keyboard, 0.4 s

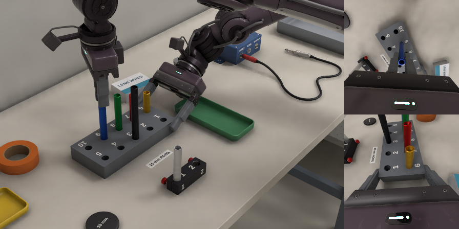R -25 704 1015, -55 53 -64, -76 0 65, 100. L -130 595 918, 1 100 1, -34 0 94, 14. Camera 728, 1 57 82, 100 -2 0

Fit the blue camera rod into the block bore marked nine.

R> x10 L> f12 z16
